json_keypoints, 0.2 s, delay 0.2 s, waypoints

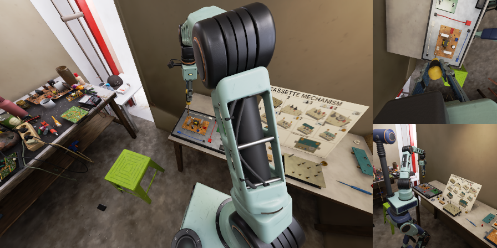R 490 346 1012, 1 -2 -100, -88 -47 0, 31. Base. Camera -12 162 1462, 56 22 -80, 37 -93 0
{"arm": {"points": [488.4, 348.6, 1132.0, 512.7, 357.9, 1012.1, 467.5, 333.6, 1012.0]}, "base": [0.0, 0.0, 0.000]}

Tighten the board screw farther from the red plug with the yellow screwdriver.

{"arm": {"points": [484.6, 347.7, 1133.3, 491.8, 369.0, 1013.5, 484.9, 326.8, 1013.2]}, "base": [0.0, 0.2, 0.000]}
